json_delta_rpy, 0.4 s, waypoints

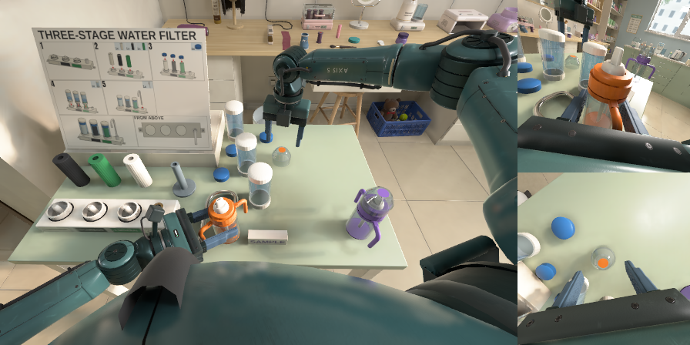R 545 -248 88, -1 0 -100, -56 -83 1, 74. L 363 -34 60, 20 -96 -17, -98 -21 2, 57. Base. Head -19 50. Camera 103 -25 521, 61 -21 -76, -32 -95 0

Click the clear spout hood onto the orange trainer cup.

{"right": {"position": {"x": 1.6, "y": 0.6, "z": -66.5}, "rotation": {"roll": 0.0, "pitch": 0.2, "yaw": -0.5}}, "left": {"position": {"x": 0.0, "y": -0.1, "z": -0.1}, "rotation": {"roll": -0.1, "pitch": 0.0, "yaw": 0.0}, "grip": 0.43}}
